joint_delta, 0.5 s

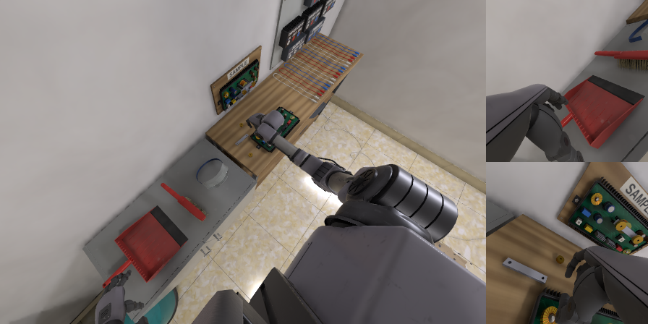R joints 0 26 88 15 -53 17, 485 -463 872, 0 0 -100, 97 -24 0, 16, tips 16 25 108, 23 68 110, 5 43 74, -11 40 66, -27 37 59. L joints -35 46 131 16 -51 25, 345 372 974, 6 7 -100, -98 17 -4, 96, tips 15 12 123, 26 -105 124, 5 -106 125, -16 -106 122, -40 -102 103. Torso joints 578. Base. Camera 197 -42 1666, 24 -27 -93, -75 -66 0

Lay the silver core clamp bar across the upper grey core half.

R537408466392492526499t500501500i500500501m500501500r500501500l500500499 L500501500501501501500 B500500500
